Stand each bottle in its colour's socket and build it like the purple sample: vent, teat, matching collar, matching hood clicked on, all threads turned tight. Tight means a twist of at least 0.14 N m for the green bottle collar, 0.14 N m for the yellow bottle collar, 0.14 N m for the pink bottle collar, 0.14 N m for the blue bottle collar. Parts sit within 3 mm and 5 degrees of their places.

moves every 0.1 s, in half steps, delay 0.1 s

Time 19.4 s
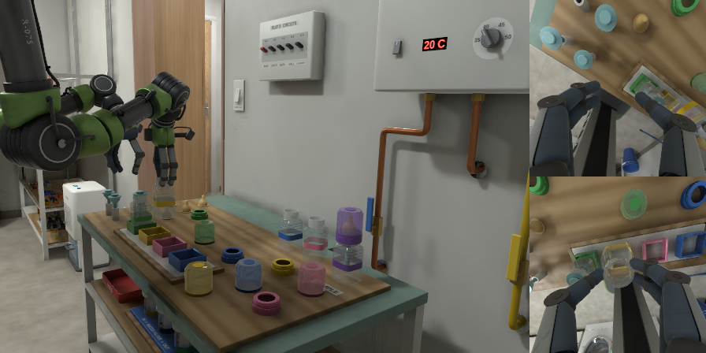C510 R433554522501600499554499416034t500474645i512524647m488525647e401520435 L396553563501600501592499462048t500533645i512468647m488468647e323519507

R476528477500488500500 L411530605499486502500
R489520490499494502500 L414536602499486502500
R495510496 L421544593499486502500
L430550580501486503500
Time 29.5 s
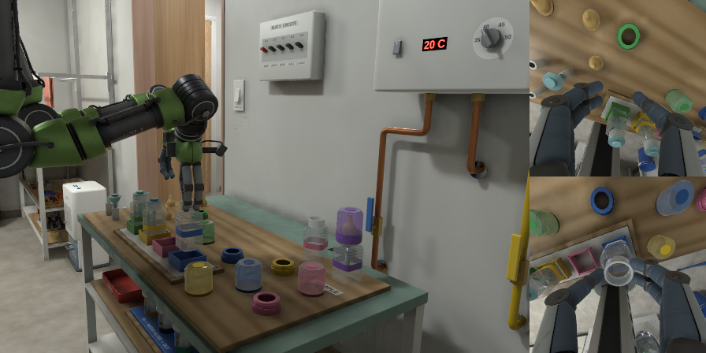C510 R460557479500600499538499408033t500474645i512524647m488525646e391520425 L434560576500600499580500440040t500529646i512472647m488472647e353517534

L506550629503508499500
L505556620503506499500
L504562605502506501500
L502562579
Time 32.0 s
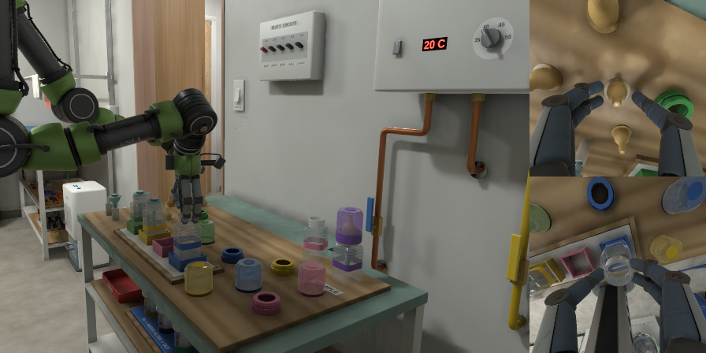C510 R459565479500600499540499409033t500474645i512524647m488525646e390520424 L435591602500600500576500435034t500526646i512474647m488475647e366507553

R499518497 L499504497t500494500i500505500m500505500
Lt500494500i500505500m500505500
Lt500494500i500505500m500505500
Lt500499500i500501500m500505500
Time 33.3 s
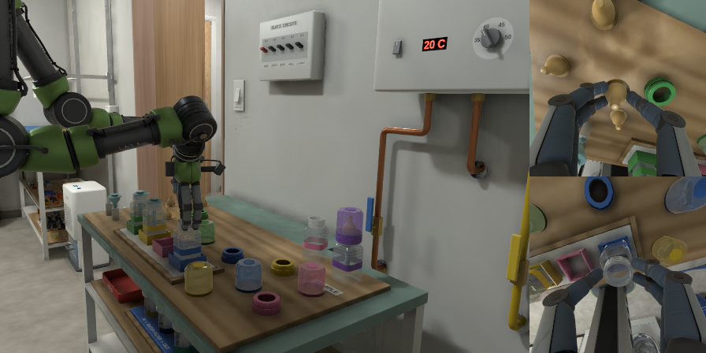C510 R459566479500600499540499408041t500470646i512527646m488528646e390520424 L435576597500600501576501436023t500520645i512479647m488480647e360512545

R549428513500504500500 L491420378499498502500
R585438523500506500500t500497500 L489432371i500506498
R612456530500506500500i500502500m500502500 L491442368
R628474534500506500500 L489450365
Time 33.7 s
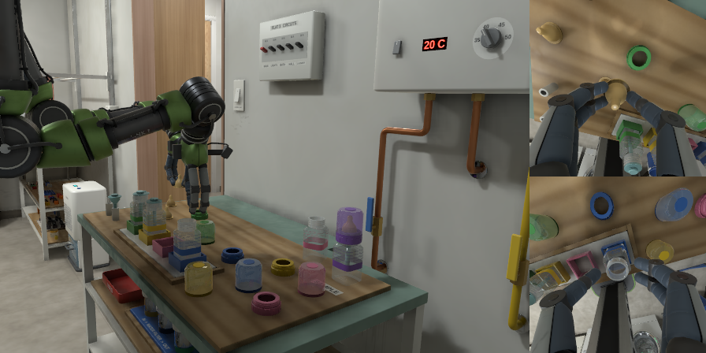C510 R468555481500600499538499408047t500467645i512531647m488531646e401520430 L434563578499600501577501436023t500520645i512479647m488480647e353517533

R634484534502506501500 L489456361
R636492536503508499500 L487462360498498499500
R636496536 L488466358
R636500536501506498500 L489472359500498500500
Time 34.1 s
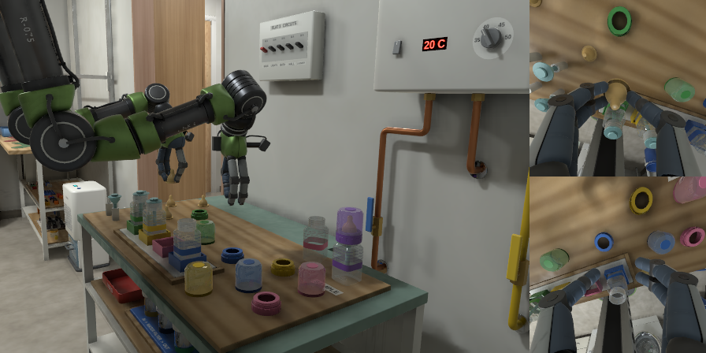C510 R489553487499600499535500406049t500466645i512532647m488533646e421517438 L433556556499600501577501437023t500520645i512479647m488480647e345519524

R636504536501506498500 L489476359
R634510536501506498500 L490484363
R634514536501506498500 L489490371498498499500
R628518534501506498500 L489500390
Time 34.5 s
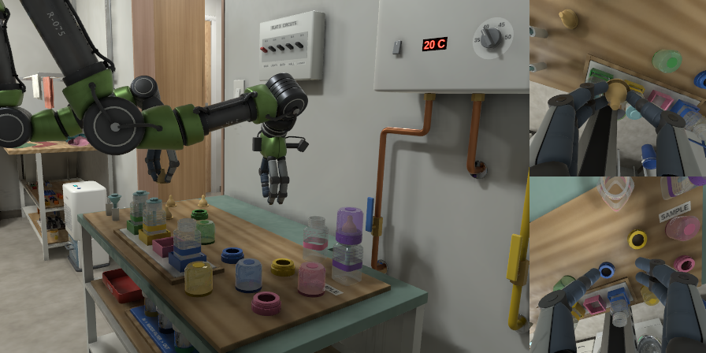C510 R511555493499600499532500405049t500466645i512532647m488533646e440508445 L432553533499600502578502437023t500520645i512479647m488480647e338520519

R618522532501506498500 L491508416
R596526527501506498500 L494512445
R569528520501506496500 L496510469
R542526512 L496508486499500502500
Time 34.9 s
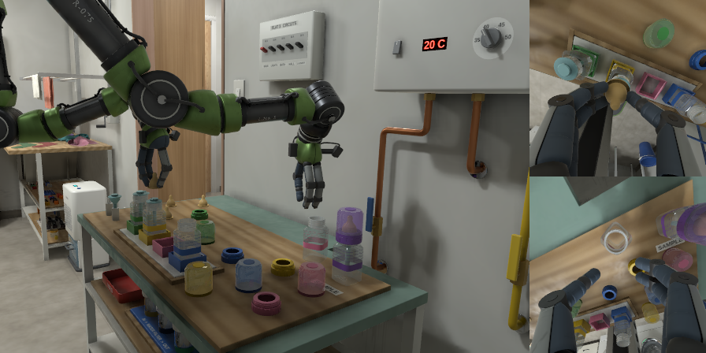C510 R530558498499600499529500404049t500466645i512532647m488533646e456496451 L431554520499600501578502438023t500520645i512479647m488480647e334520518

R521520507
hold
R502504501
hold
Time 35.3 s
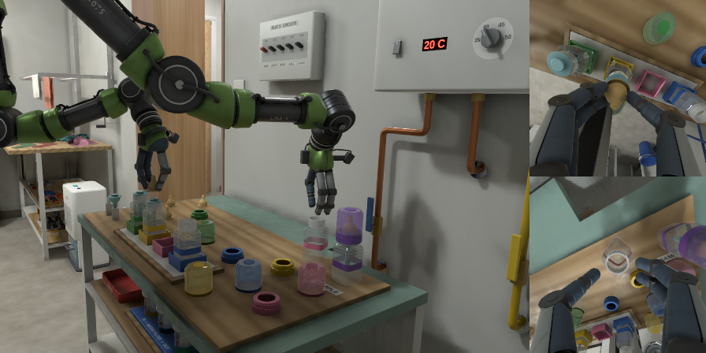C510 R534562499500600500527500404049t500466645i512532647m488533646e459493452 L430555519498600501578502438023t500520645i512479647m488480647e334520518

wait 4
R496498501
hold
R496496501
R496496501
hold
hold
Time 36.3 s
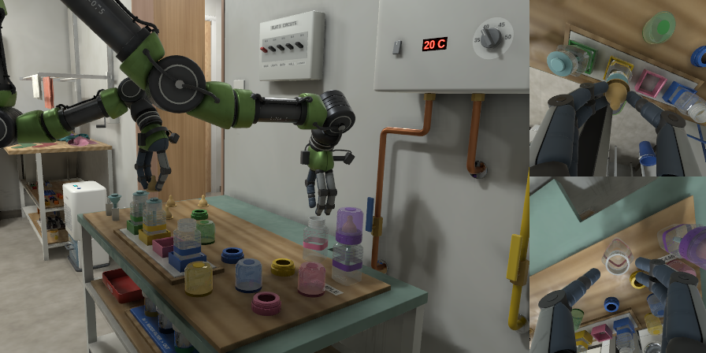C510 R534562499501600500527500404049t500466645i512532647m488533646e459494452 L431555519498600501578502438023t500520645i512479647m488480647e335520518

Lm500507497
R497500501 L497500501
R497516501 L497510501
R496532501499502502500 L498520499502498501500
R496540501 L498526499
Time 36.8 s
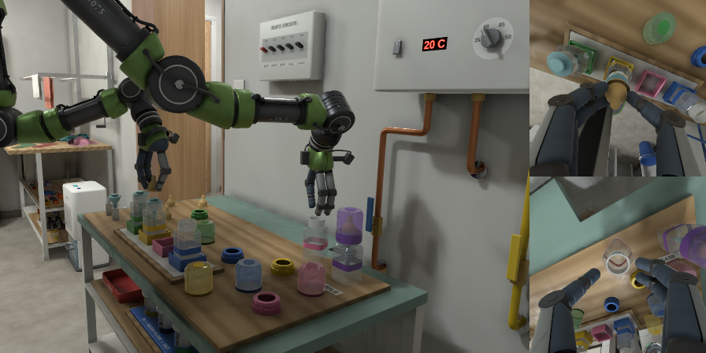C510 R534563499500600500527500404049t500466645i512532647m488533646e459493452 L431556519498600501578502438023t500520645i512479646m488480646e334520518

R496538501 L498526499
R496528501500500500500 L498524499
R496518499t500504500i500496500m500496500 L498518499
R498508499t500505500i500495500 L496514499
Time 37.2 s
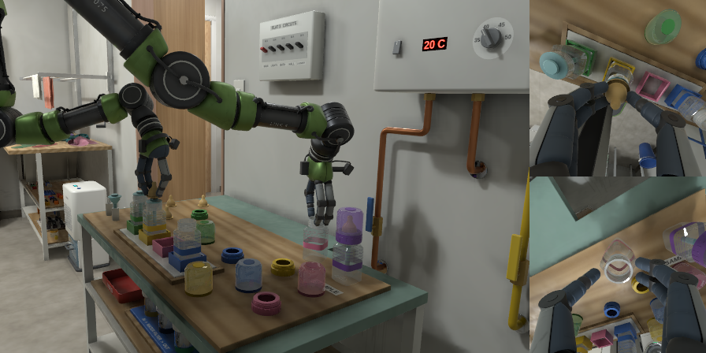C510 R534569500499600500527500404049t500466645i512532647m488533646e461491452 L431560519498600502579503439023t500520645i512479646m488480646e334520518

R498504499t500505500i500495500m500495500 L498510499
Rt500505500i500495500m500495500 L498506499
Rt500505500i500495500m500496500
Rt500505500i500495500m500496500
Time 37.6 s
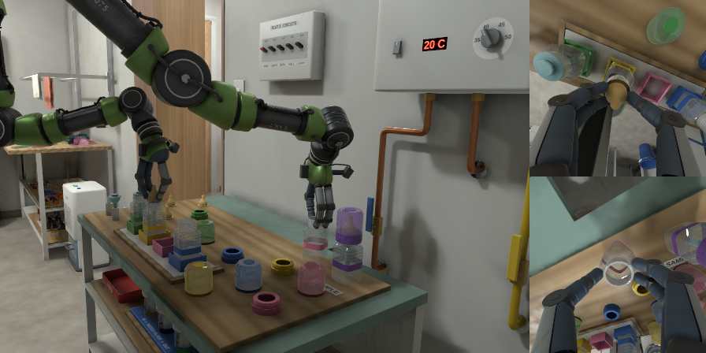C510 R534570500500600500527500404038t500472646i512527647m488527646e461491453 L431562519498600502579503439023t500520645i512479646m488480646e333520518

Rt500500499i500500499m500496500
Rt500502499i500498499m500499500
Rt500506498i500496499m500497499
Rt500508498i500495499 Lt500494498m500506498
R496478499t500506499 Lt500497499i500503499m500503499
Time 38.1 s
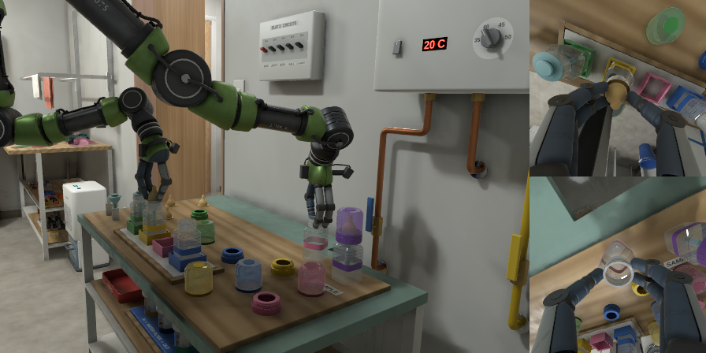C510 R534570500500600500527500404035t500474645i512526646m488526646e461491453 L431562519498600502579503439023t500520645i512479646m488480646e333520518

R492452499500502500500 L497498501t500501500i500499500m500499500
R468434500500506500500m500496499 L497496501t500502500i500498500m500498500
R434426501500514500500 L496494501t500503500i500497500m500497500
R399434499500518500500t500506499i500495499 L496476499t500504500i500496500m500496500
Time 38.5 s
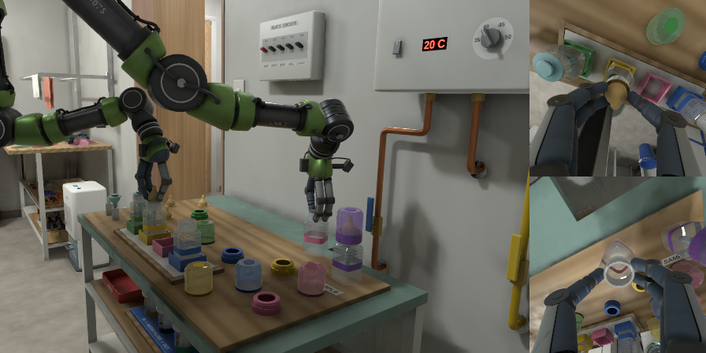C510 R532564500500600500525500403035t500474645i512526646m488526646e455497451 L431561519498600502579503438026t500521645i512477647m488479646e333520518

R375446499500520500500i500494499m500495499 L496452499t500502500i500499500m500499500
R363458499500520500500t500507498i500493499 L494426513500496500500t500509500i500492500m500492500
R356470499498518499500 L484410533500486500500t500509500m500491500
R355476498497518501500 L473420567500478500500t500508500i500493500m500492500
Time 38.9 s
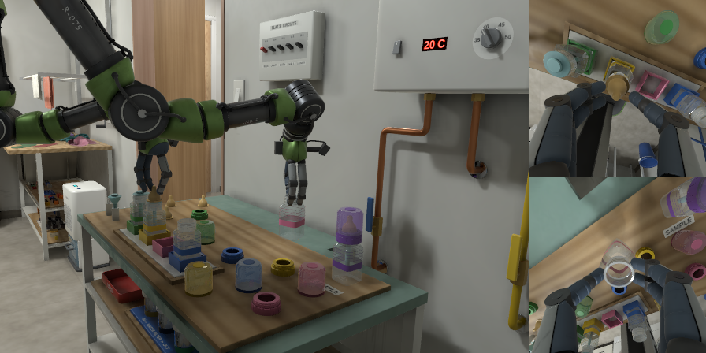C510 R513555500500600500515500401034t500474645i512526647m488526646e435511446 L430554520498600502579503439037t500527645i512473647m488474646e335520518

R355482498499518502500 L460446598500470500500
R356486499499518502500 L450476620500468500500t500502500
R356490499500518500500 L444498631500468500500
R356492499500518500500 L441512634501468498500
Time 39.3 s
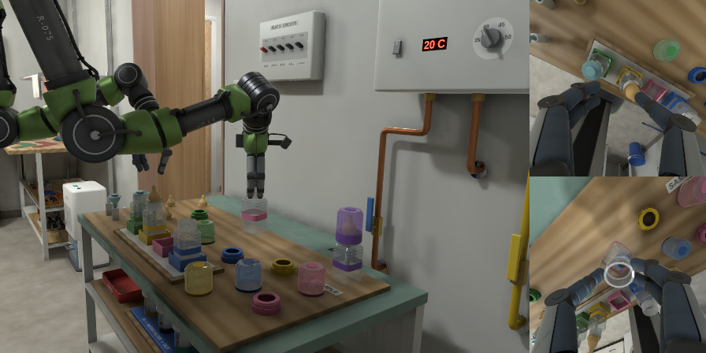C510 R491553499500600499505499400034t500475645i512525647m488526646e416518439 L424545535498600501588502452048t500533645i512468647m488468646e333520518

R355496498499518502500 L440520636501468498500
R355498498499518502500 L443526635501468498500
R357504497499518502500 L444532633501470498500
R363508497500518500500 L446542632501470498500
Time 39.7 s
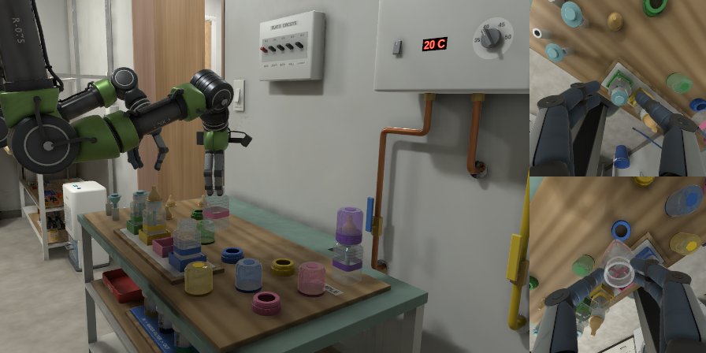C510 R467552499500600499494499400034t500475645i512525647m488526646e399520430 L415548557499600500595501469049t500533645i512468647m488468646e331520517

R374514497500518500500 L447550630502470501500
R399520499500516500500 L450558620502470501500
R429526499499514502500 L455564605502472501500
R458526498501510503500 L466564579503476499500
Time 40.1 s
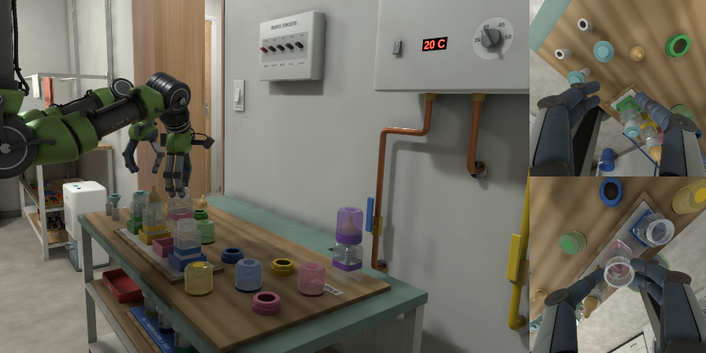C510 R448555499500600498485498401034t500475645i512525647m488526646e390520419 L407556577500600499599500485049t500533645i512468647m488468646e334520518

R479520499 L477560554503482499500
R490512499 L488546530503488499500
R496506499 L494530513502492501500
L497516503
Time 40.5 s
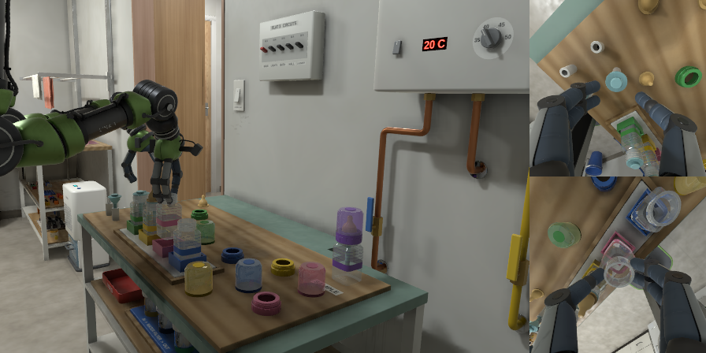C510 R445558499499600499481499402034t500475645i512525647m488526646e388519417 L403566586500600500600500495049t500533645i512468647m488468646e334520519

R499500497
hold
hold
hold
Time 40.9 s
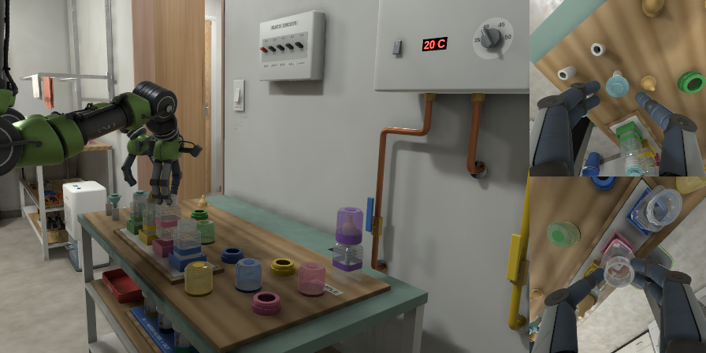C510 R445558499499600499482499402034t500475645i512525647m488526646e388519417 L403567587500600500600500496049t500533645i512468647m488468646e334520519

hold
Rm500494498
R501500496 L499498497
hold
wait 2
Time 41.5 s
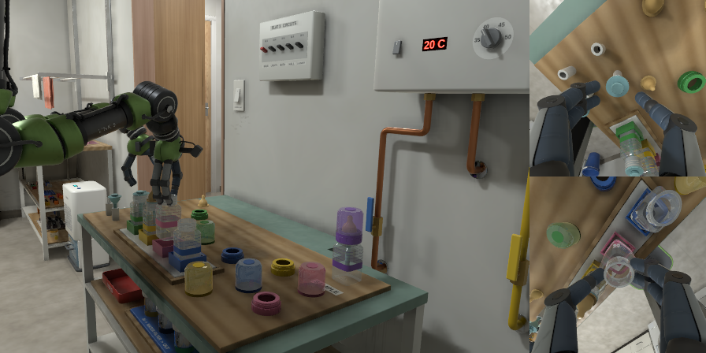C510 R445558499499600499482499402034t500475645i512525647m488526646e388519417 L403567587500600500600500496049t500533645i512468647m488468646e334520519

L499502497
R498506499499502497500t500505499i500495498m500495499 L499516497
R499512497499504497500 L499532497
R499520497499504497500t500504499i500496499m500496499 L499540497
R499526497 L499536497501500498500
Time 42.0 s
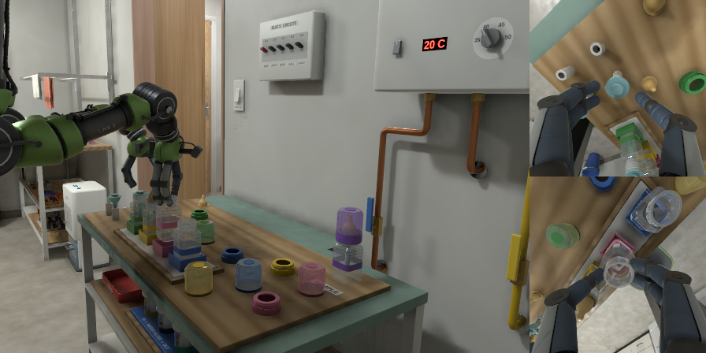C510 R445559499500600498480498402034t500474645i512525646m488526646e388519417 L403570586500600500600500496049t500533645i512468647m488468646e333520519

R498532499 L499528497
R500534500 L499518497t500496500i500504500m500504500
R500532500i500497499 L499510497t500495500i500505500m500505500
R499528497 L500506500t500495500i500505500
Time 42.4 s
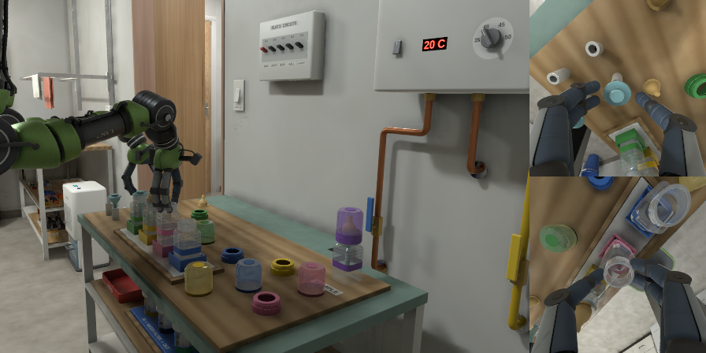C510 R445565499500600498480498402034t500474645i512525646m488526646e388519416 L403575586500600500600500496046t500532645i512469647m488469647e333520518

R499518497m500497499 L500502500t500495500i500505500m500505500
Rt500504499 Lt500495500i500505500m500505500
Lt500495500i500505500m500505500
Lt500501500i500505500m500501500
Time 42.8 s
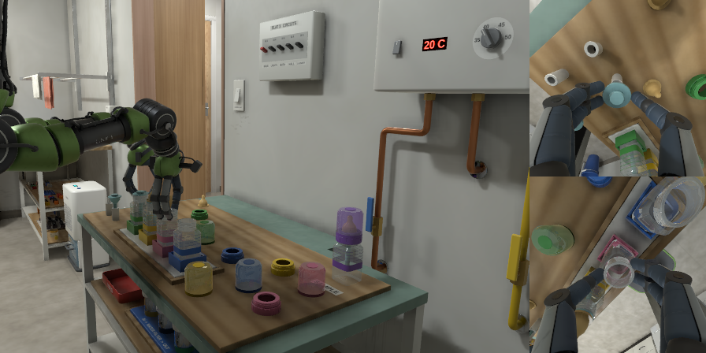C510 R445567499500600498480498402034t500474645i512525646m488526646e387519416 L403575586500600500600500496035t500527646i512474647m488474647e333520518

Lt500497499i500502499m500502499
Lt500495498i500503499m500503499
Rt500502500i500498500m500498500 L499484497i500501499
Rt500499500i500500501m500500501 L499458497i500503499
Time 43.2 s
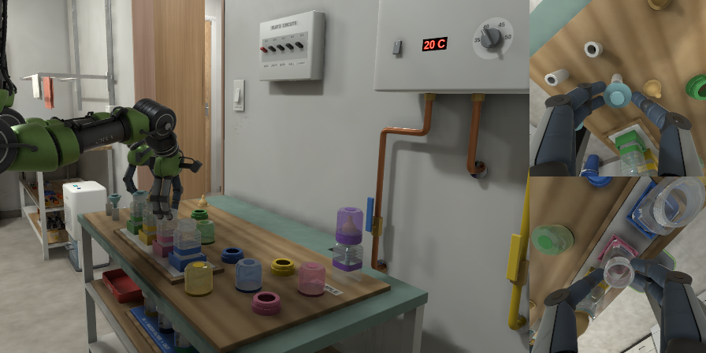C510 R445567499500600498480498402034t500474645i512525646m488526646e387519416 L403575586500600500600500496034t500526645i512475647m488475646e333520518

R500498500t500498500i500502500m500502500 L499422496
R498496499t500497500i500503500m500503500 L501390492500502500500m500503499
R498480499t500497500 L510376476500506500500
R499456497i500502500m500502500 L522380448500512500500
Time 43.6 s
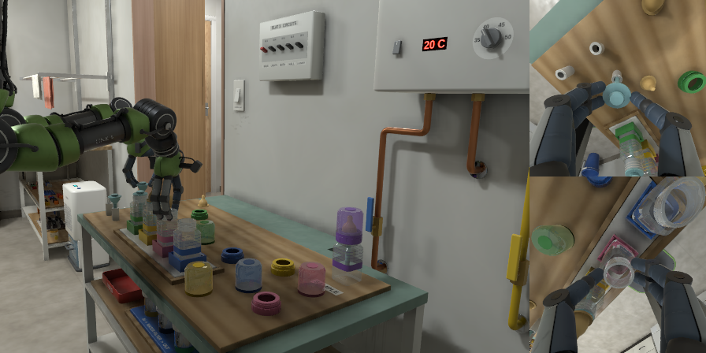C510 R445567499500600498480498402039t500472645i512527647m488528646e387519416 L404563586501600501600499496033t500526645i512475646m488475646e334520519

R520438492500494500500t500492500i500508500m500507500 L534396419499516502500
R553436482500484500500t500489500i500511500m500510500 L543412399499518502500
R588450473500474500500 L551426384497518501500
R614474465502470501500 L554436379498518499500
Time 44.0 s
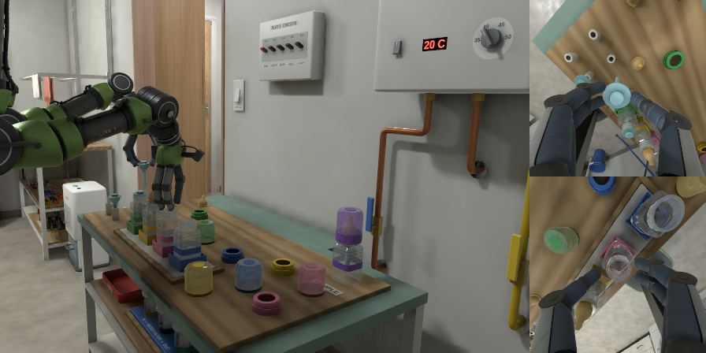C510 R449559498500600498484498401055t500463645i512535647m488535646e390520420 L409546574500600501599500487033t500526645i512475646m488475646e334520519

R628494462502468501500 L558444374498518499500
R633510457502470501500 L559450372498518499500
R633518457501470498500 L558456370500518500500
R633526457501472498500 L558462370500518500500
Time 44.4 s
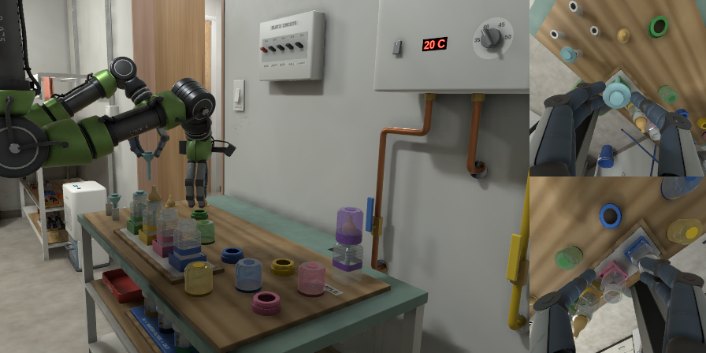C510 R470558492500600499501499400062t500460645i512539647m488539646e401520430 L419538554500600501597500477033t500526645i512475646m488475646e335520519

R631532458501472498500 L558468368498518499500
R630540460500474500500 L559474366498518499500
R626548461500474500500 L559480366498518499500
R623556462500472500500 L559486366498518499500
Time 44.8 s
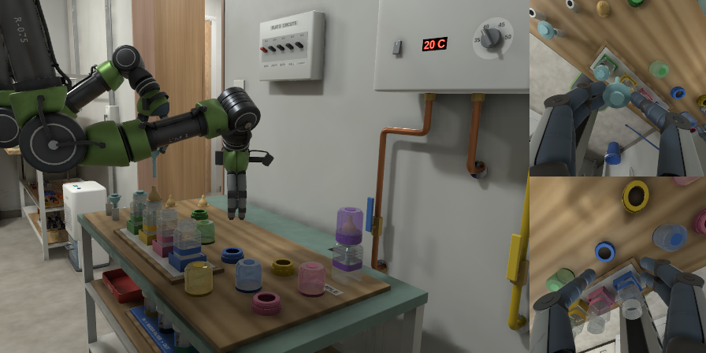C510 R491563486500600500517500401062t500460645i512539647m488539646e417518436 L429533533499600501595501468033t500526645i512475646m488475646e341520519

R612562464501474498500 L559496366498518499500
R595568469501476498500 L559508366498518499500
R571568478501480498500 L553524377500518500500
R545562486501484498500 L545544393500518500500
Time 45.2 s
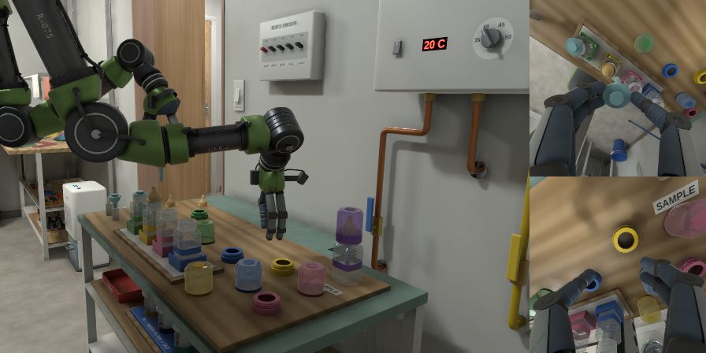C510 R509574480500600500531500405062t500460645i512539647m488539646e433513439 L439533511499600501591501458033t500526645i512475646m488475646e349519517

R524548491501488498500 L534556421498516499500
R510530497 L520558450498512499500
L508546475498508499500
R497504501 L501532490
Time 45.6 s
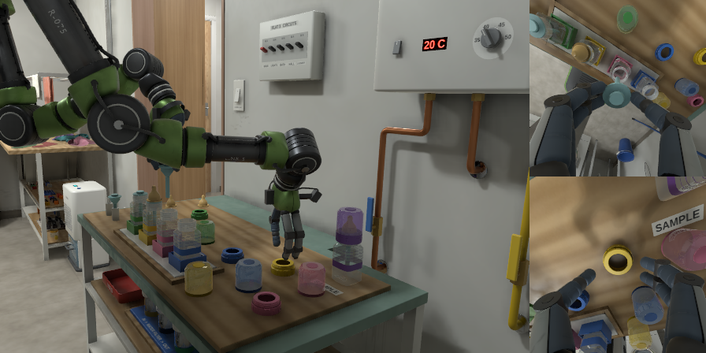C510 R514582479500600500537500407062t500460645i512539647m488539646e438510439 L445541499499600501587502451033t500526645i512475646m488475646e351519516

hold
L498508499
hold
hold
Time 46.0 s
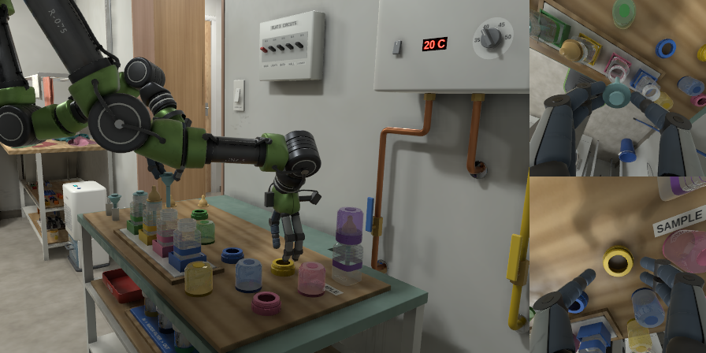C510 R514582479501600500537500407062t500460645i512539647m488539646e438510439 L445544498499600501587501450033t500526645i512475646m488475646e350519516

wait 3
L496498501
R497496501 L495498502
hold
hold
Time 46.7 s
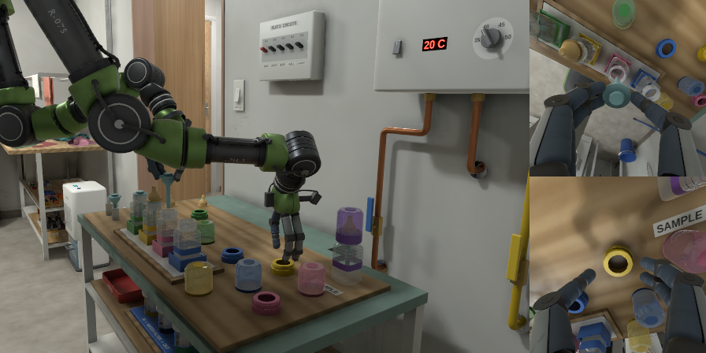C510 R514582479501600500537500407062t500460645i512539647m488539646e438511439 L445544498499600501587501450033t500526645i512475646m488475646e350519516

hold
R497518501 L497500503503500497500
R497538501497500501500 L496504505506500496500
R497548501 L497520503
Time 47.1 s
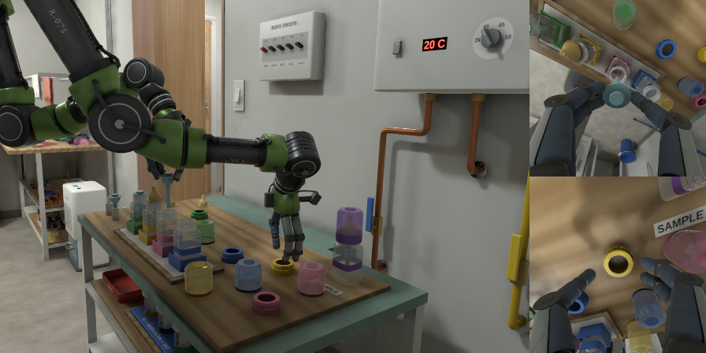C510 R514585479500600500537500407062t500460645i512539647m488539646e438510440 L445544499500600502587501450033t500526645i512475646m488475646e349519516

R497544501 L497538503
R496532501 L497560501
R497520501t500504500i500496500m500496500 L496572501
R497512501t500505500i500495500m500495500 L496576501
